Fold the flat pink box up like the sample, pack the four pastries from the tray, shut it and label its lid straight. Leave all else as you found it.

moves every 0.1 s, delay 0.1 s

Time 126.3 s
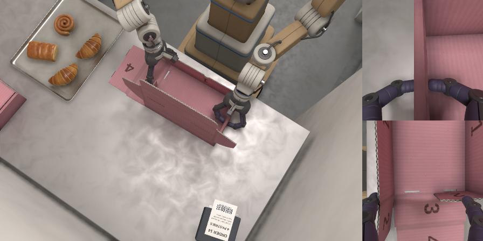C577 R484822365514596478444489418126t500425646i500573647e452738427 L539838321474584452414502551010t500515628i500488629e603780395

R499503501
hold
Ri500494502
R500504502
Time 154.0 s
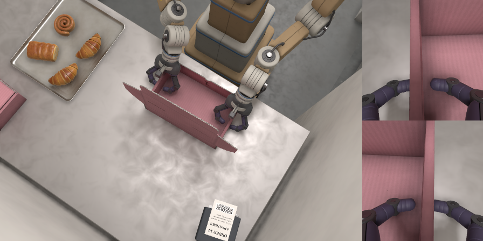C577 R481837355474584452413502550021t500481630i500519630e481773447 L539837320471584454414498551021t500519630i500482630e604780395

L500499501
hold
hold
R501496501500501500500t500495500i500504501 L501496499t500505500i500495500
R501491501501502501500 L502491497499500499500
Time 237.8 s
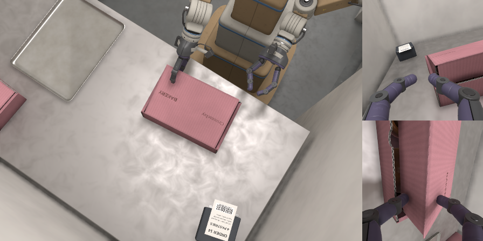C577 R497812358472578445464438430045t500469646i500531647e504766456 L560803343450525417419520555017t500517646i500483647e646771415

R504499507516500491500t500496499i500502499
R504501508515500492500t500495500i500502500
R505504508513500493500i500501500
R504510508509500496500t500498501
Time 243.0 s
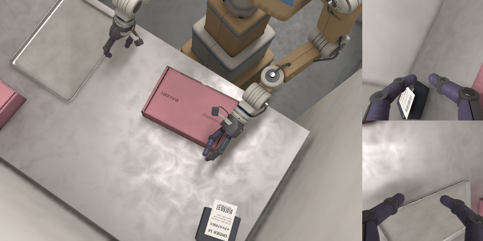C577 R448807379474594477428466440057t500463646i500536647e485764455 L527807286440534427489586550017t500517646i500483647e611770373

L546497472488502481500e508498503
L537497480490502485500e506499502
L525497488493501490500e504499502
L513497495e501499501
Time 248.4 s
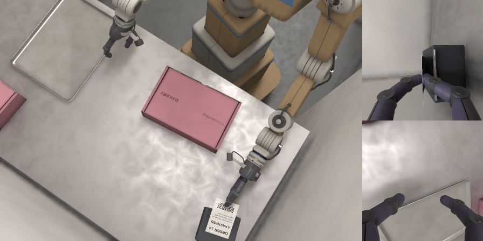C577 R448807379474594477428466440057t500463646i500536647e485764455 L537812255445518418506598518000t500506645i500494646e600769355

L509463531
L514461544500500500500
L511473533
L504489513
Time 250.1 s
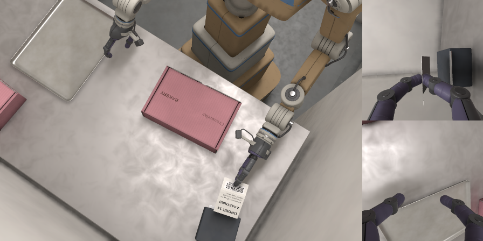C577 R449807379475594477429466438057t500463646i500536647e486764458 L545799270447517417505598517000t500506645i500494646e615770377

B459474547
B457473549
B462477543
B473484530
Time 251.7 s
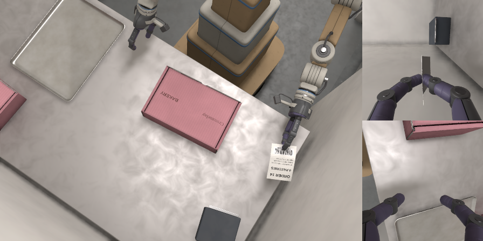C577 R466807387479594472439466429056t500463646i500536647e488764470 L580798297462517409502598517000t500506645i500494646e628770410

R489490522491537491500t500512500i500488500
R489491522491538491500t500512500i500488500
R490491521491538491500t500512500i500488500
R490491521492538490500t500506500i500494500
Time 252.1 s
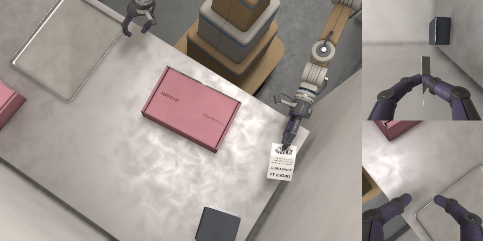C577 R462803396477593472408470476029t500478646i500523647e483765476 L580798297462517409502598517000t500506645i500494646e628770410

R490490521492538490500t500509497i500487496
R490490521491538491500t500504500i500495500
R490491520491537491500t500509497i500488496
R489490521492538490500t500517492i500476488
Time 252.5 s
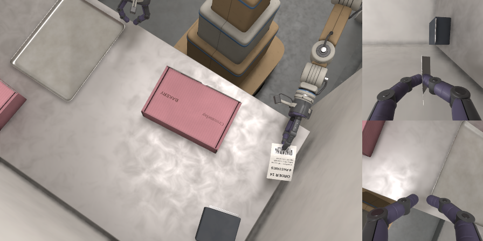C577 R457799405475593473407484533009t500487645i500512645e475764481 L580798297462517409502598517000t500506645i500494646e628770410

R490490521492538490500t500503499i500495498
R491491520492535491500t500494503i500508504
R495494512495522495500
R498497505
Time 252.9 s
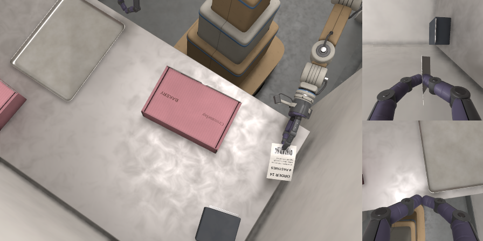C577 R453796413474593475435502576003t500489645i500509645e468761485 L580798297462517409502598517000t500506645i500494646e628770410

hold
hold
hold
L494499503500501500500
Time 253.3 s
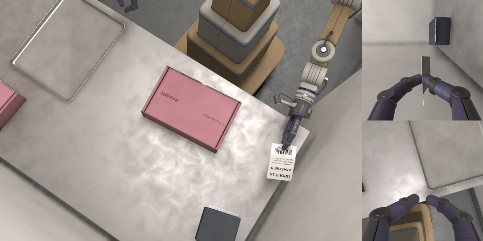C577 R453796413474593476438502578010t500487646i500513646e467760485 L580798297462517409502598517000t500506645i500494646e628770410

L479499507500504500500
L458500513500509500500e492502494
L437499522499513500500e489502492
L419497533499517500500e485502490
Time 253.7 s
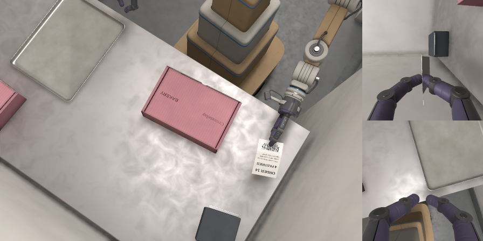C577 R453796413474593476437502578010t500487646i500513646e467760485 L563799302451516414504599516000t500506645i500494646e625770409

L405494546499522500500e481502489
L399490558499525500500e480502488
L397486572499528501500e479501486
L402484585500530501500e478500486
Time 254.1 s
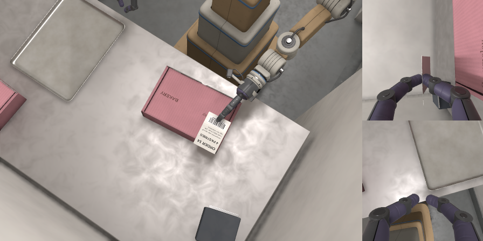C577 R453796413474593476437502578010t500487646i500513646e467760485 L519795326425515436508599513000t500506645i500494646e616771404

L413483594500530500500e478499486
L424484601499530500500e478498485
L443487597499529501500e481498486
L460490588500526501500e483498488
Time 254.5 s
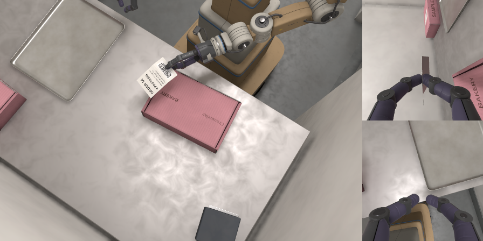C577 R453796413474593476437502578010t500487646i500513646e467760485 L486789367405514472512599507000t500506645i500494646e607771400

L473494578500522500500e485497490
L484496560500517500500e488497491
L492498539500512500500e492498493
L498499518e496499496
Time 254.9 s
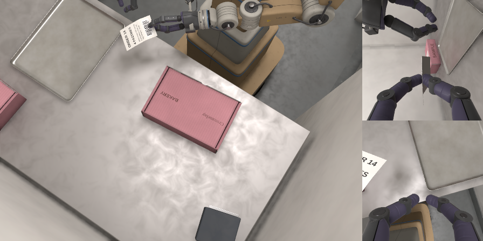C577 R453796413474593476437502578010t500487646i500513646e467760485 L477788394401513496513599504000t500506645i500494646e603770397

L501499506
L502499501500501501500
hold
hold
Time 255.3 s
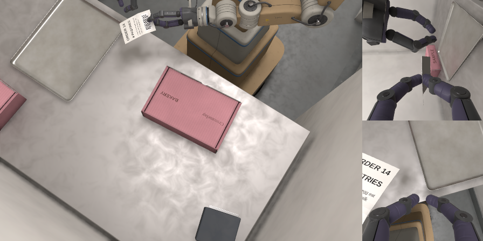C577 R453796413474593476437502578010t500487646i500513646e467760485 L477788396401513498513599504000t500506645i500494646e602770397

B500499503
B502497510
B504495521
B507492533
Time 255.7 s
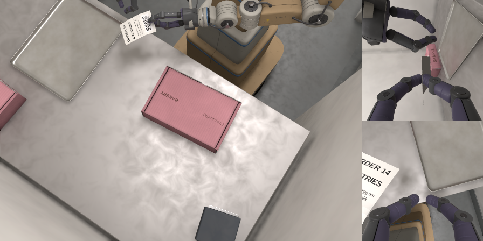C577 R453796410474593475435502576010t500487646i500513646e465760482 L478788393401513495513599504000t500506645i500494646e603770398

B509490544
B511487554
B513485561
B514484568
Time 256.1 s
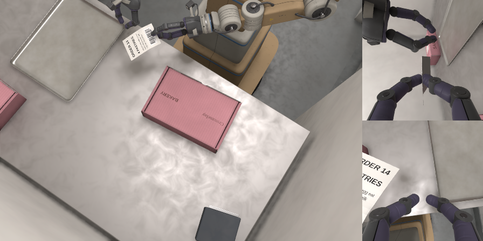C577 R454796394478593472424502565010t500487646i500513646e455760467 L481788381403513480512599506000t500506645i500494646e604770405

B516483574
B516482577
B517481580
B517481581
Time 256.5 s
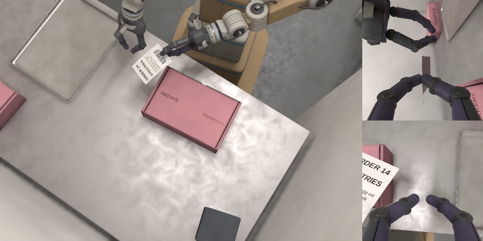C577 R461796370485593468411502546010t500487646i500513646e446760442 L490788364410513459510599508000t500506645i500494646e605770415

B517481578
B515483573
B514484568
R502498502500500500500 B513485562
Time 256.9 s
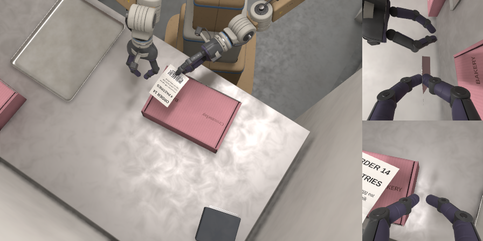C577 R472796349493594465403502526010t500487646i500513646e442760416 L502788349421513440508599511000t500506645i500494646e603770425

B511487554
B509490543
B507492533
B504495521
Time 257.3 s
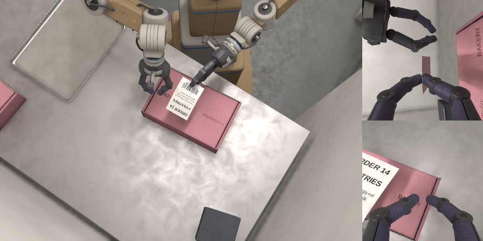C577 R482796338498594465401502513010t500487646i500513646e442760400 L511788342430513430507599512000t500506645i500494646e601770430

B502497511
hold
hold
hold
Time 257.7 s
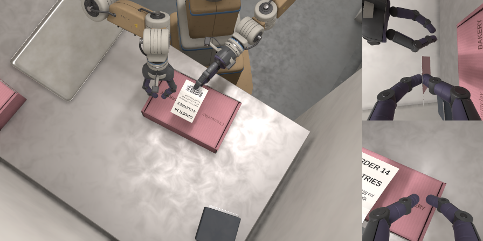C577 R483796337499594465401502510010t500487646i500513646e442760398 L513788341431513428506599512000t500506645i500494646e600770431

hold
R501500501 L501500501
R501506501e504512506 L501506501e496508503
R500514502e506523510 L500515501e492518506
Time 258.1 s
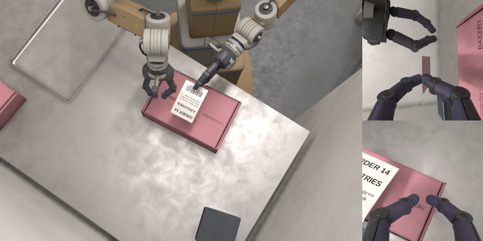C577 R483797336498594465401502511010t500487646i500513646e443762399 L513789341431513428506599512000t500506645i500494646e600771432

R500520502e506528510 L500520502e492523506
R501521501e506527508 L501521502e494523505
R501516501e504523505 L501516501e495521504
R501509501e504516504 L501510501e495514503
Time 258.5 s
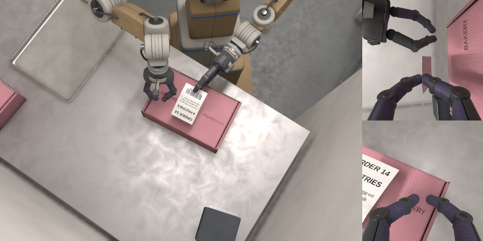C577 R483806337498594465401502511010t500487646i500513646e445774403 L513798341431513428506599512000t500506645i500494646e597780434

Re503506503 Le496505502
hold
hold
L500499501
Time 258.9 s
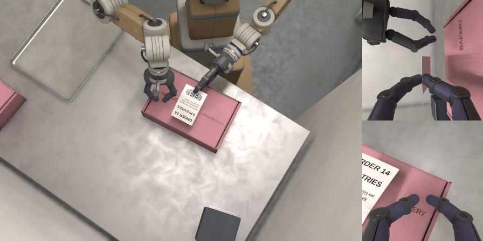C577 R483807337499594465401502511010t500487646i500513646e445775403 L513799341431513428506599512000t500506645i500494646e596782435

hold
R501500502 L501499501
R502501502500499500500 L503500501501500500500
R503501502
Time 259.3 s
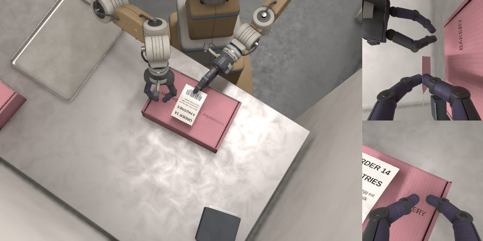C577 R483808337499594465401502510010t500487646i500513646e445775404 L513799341431513428506599512000t500506645i500494646e596782435

L502499501
hold
R500498501
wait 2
L501499501
R501498502 L503499501
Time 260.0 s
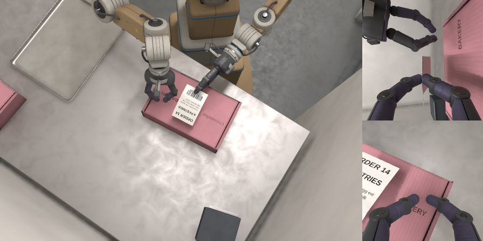C577 R484808337499594465401502510010t500487646i500513646e446775404 L513800341431513428506599513000t500506645i500494646e596782435

hold
R501498501
hold
hold
L500511499497499501500
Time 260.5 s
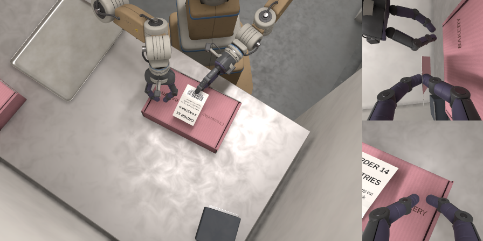C577 R484808337499594465401502510010t500487646i500513646e446775404 L514800341431513428506599513000t500506645i500494646e597782435

R502499500 L500522499496499502500
R507503496501500500500 L501521501504499498500
R513506491 L501514502514500493500
R524508486 L501511503523500489500
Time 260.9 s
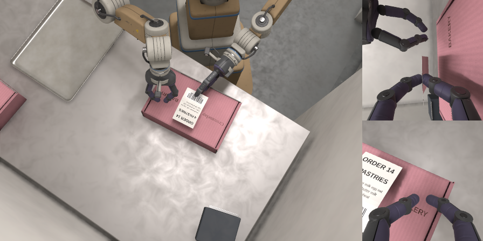C577 R486809335499594466401502510010t500487646i500513646e449776402 L514807341433517428508598515000t500506645i500494646e595782434

R533510482 L502511504527500486500
R536513482 L502510505527500485500
R531515485 L503508504524500487500
R520513491 L502504503516500492500
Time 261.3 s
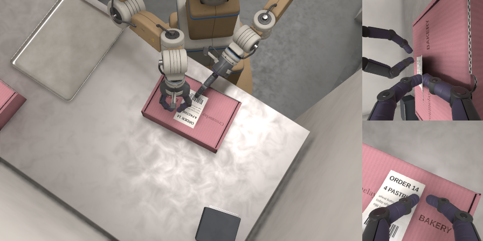C577 R499814328499594466401502510010t500487646i500513646e464774398 L514813342439553441525583549000t500506645i500494646e592780428

R507510498
R501506502
R500506503
hold
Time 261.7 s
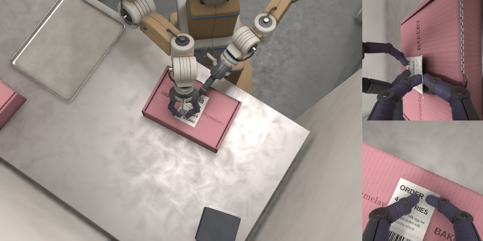C577 R502817326499594465401502510009t500487646i500513646e466774399 L515814343442562447529577557000t500506645i500494646e591779427

Rt500504499i500494499 Lt500492497i500513494
Rt500509497i500487496 Lt500497499i500505498
Rt500513494i500480491 Lt500501500i500499500
Rt500511496i500486494 Lt500503500i500497500
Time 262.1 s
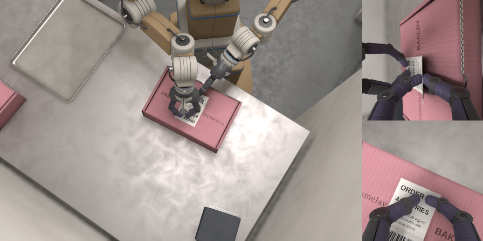C577 R503818326499594465400503509000t500491644i500506644e467774399 L515815343442562447529577557000t500506646i500493646e591779427

Rt500494503i500509504 Lt500505500i500495500
Rt500492504i500509504 Lt500509500i500492500
Rt500491504 Lt500509500
Rt500491504i500507503 Lt500508500
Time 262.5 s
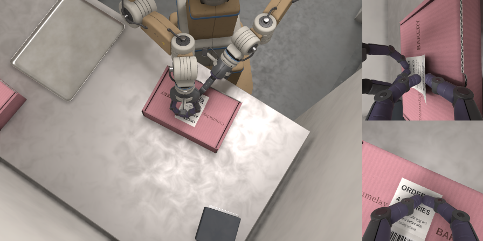C577 R503818326500594465401503510000t500491644i500507644e467774399 L515815343442562447529577557009t500513646i500487646e591779427

Rt500491504i500508503 Lt500505500i500498501
Rt500490504i500509503 Lt500503500
Rt500490504i500510503
Rt500489504
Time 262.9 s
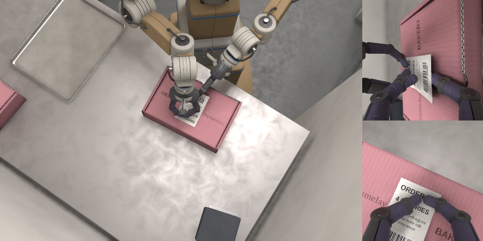C577 R502818326500594465401503510003t500490645i500509645e467774399 L515815343442562447529577557019t500519646i500484647e591779426

Rt500488504i500510504 Lt500499500
Ri500510504
Rt500487504i500511504 Lt500498501
Rt500488504i500511504 Lt500498501
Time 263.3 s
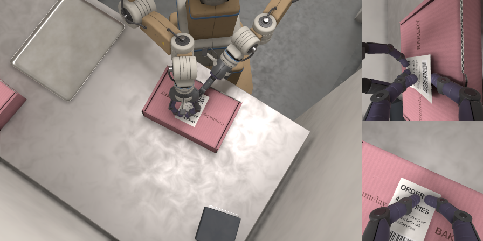C577 R502818326499594465401503510006t500488645i500510645e467774399 L515815343442562447529577557018t500518646i500484647e591779427

Rt500488504i500512504 Lt500498500
Rt500489504 Lt500498500
Ri500512505
Ri500512505 Lt500499500
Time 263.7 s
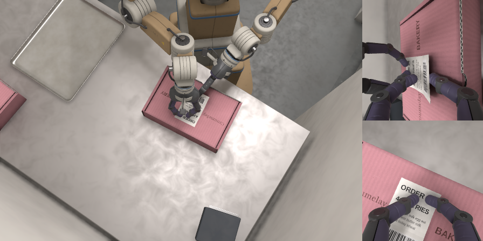C577 R502817326499594465401503510009t500486646i500512646e467774399 L515815343442562447529577557015t500516646i500484647e591779427

hold
Ri500512504
Ri500512504
Rt500492503
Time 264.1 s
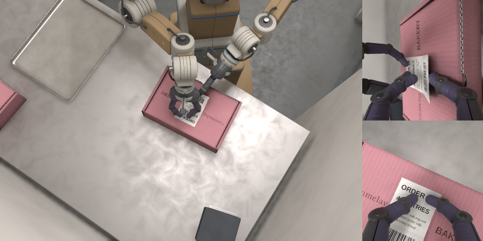C577 R503817326499594465401503510011t500484647i500512646e467774399 L515814343442562447529577557015t500516646i500484647e591779426

hold
Rt500493502i500513504 Lt500500499
hold
L500498501
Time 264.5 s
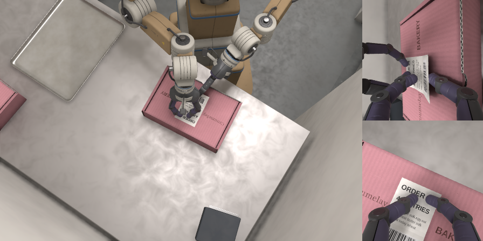C577 R503817326500594465401503510011t500484647i500512646e467774399 L515814343442562447529577557015t500516646i500484647e591779426

Rt500494502 L501497502
L502498504
Rt500495502 L503498507
Ri500514505 L505498510
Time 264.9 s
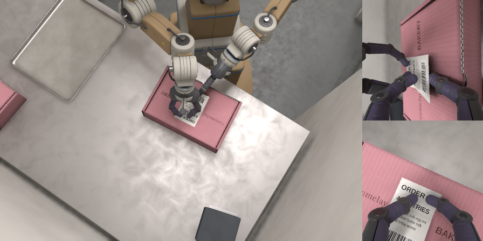C577 R503817326500594465400503509012t500484647i500513646e467774399 L515814344442561447529577557015t500516646i500484647e592780427

Rt500496502 L507498514
L509496519
Rt500499501i500513504 L510496521
Rt500501500 L508497516
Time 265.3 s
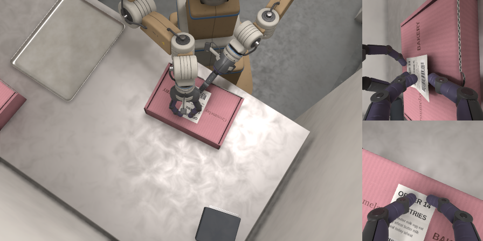C577 R503817326500594465400503509016t500482648i500514647e467774399 L518813349442561447529577557015t500516646i500484647e595781432

Rt500502500 L504498508
Rt500503499i500511503
Rt500503499 Lt500500501
Rt500504499i500509503
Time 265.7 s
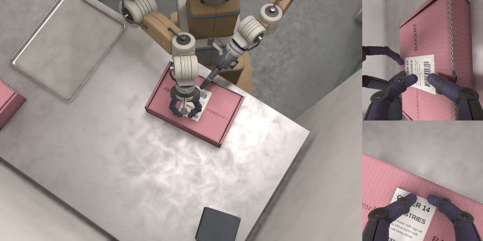C577 R503817326499594465400503509016t500483647i500516647e467774399 L519813351442562447529577557015t500516646i500484647e596781434

Rt500504499
Rt500504499 L498499501
Rt500504499i500508504 L497499501
Rt500504499
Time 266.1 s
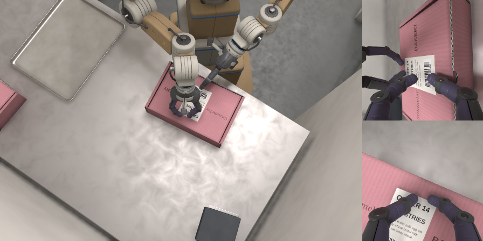C577 R503817326499594465400503510013t500485647i500515647e467774399 L519813351442562447529577557015t500516646i500484647e595781434

Ri500508504 L499499500
Rt500502499i500508504
hold
R497503501 L513495501502497495500t500499500i500501500
